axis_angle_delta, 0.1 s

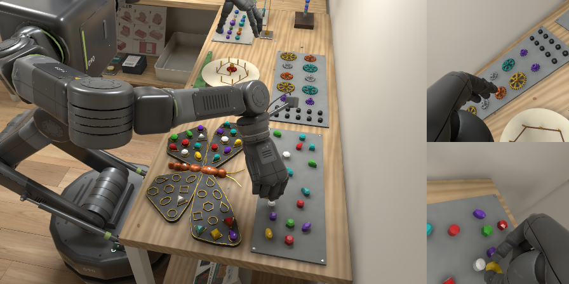R 604 -266 833, 1 0 -100, 58 -82 0, 3, tips 15 33 124, 16 58 126, 7 44 67, -10 41 60, -21 40 54. L 449 231 961, 0 0 -100, -100 0 0, 96, tips 15 12 123, 21 -106 124, 4 -106 125, -13 -107 122, -28 -104 102. Base. Camera 583 -776 1467, -15 71 -69, 98 20 0

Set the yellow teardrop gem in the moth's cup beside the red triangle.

right position: -2.4 -0.9 0.2; rotation: -0.01 0.03 -1.00 20.5; gripper: 0.0; thumb: 0.1 0.8 -0.2; index: 0.1 -0.8 -0.2; middle: 0.0 0.0 0.0; ring: 0.0 0.1 -0.1; little: 0.0 0.0 0.0
left position: 0.0 0.0 0.0
base: 0.0 0.0 0.0
